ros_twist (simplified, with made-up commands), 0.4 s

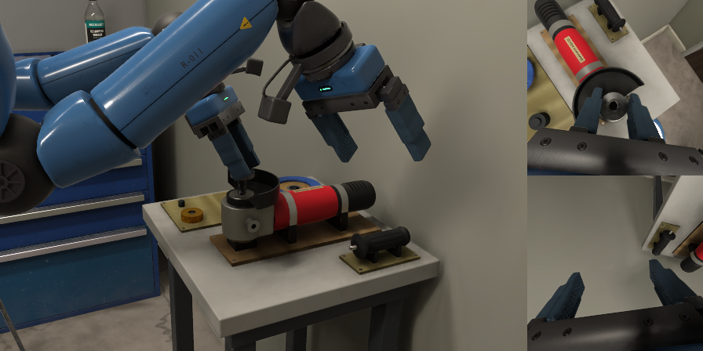R 553 -288 247, 57 -9 -82, -27 92 -28, 94. L 497 -28 143, 36 -34 -87, -69 -72 0, 37. Base. Camera 157 -781 449, 41 83 -36, 90 -44 2

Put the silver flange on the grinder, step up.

right_twist: {linear: {x: 0.000, y: 0.000, z: 0.000}, angular: {x: 0.00, y: 0.00, z: 0.00}}
right_gripper: {position: 0.094}
left_twist: {linear: {x: -0.003, y: 0.001, z: -0.035}, angular: {x: -0.01, y: 0.05, z: 0.00}}
left_gripper: {position: 0.027}
cmd_vel: {linear: {x: 0.000, y: 0.000}, angular: {z: 0.000}}
